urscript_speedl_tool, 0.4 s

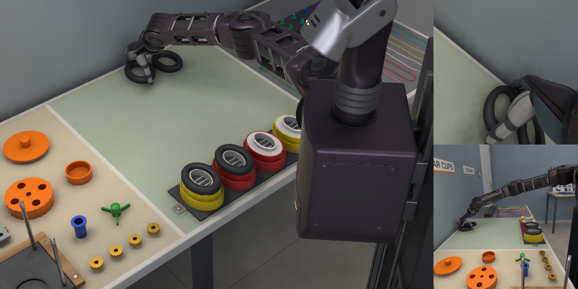R -209 1048 1441, -2 100 2, -59 -3 81, 81, tips 13 -12 103, 18 92 103, 3 92 104, -11 86 102, -24 85 87. Base. Camera 1061, -1 67 74, 100 1 0

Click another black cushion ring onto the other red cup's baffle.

speedl(in_tool([-0.016, -0.149, -0.116, 0.01, 0.00, -0.02]), a=5)
rq_move(11)
set_thumb([0.000, 0.000, 0.000])
set_index([0.000, 0.000, 0.000])
set_middle([0.000, 0.000, 0.000])
set_ring([0.000, 0.000, 0.000])
set_little([0.000, 0.000, 0.000])
set_base([0.000, 0.000, 0.000])
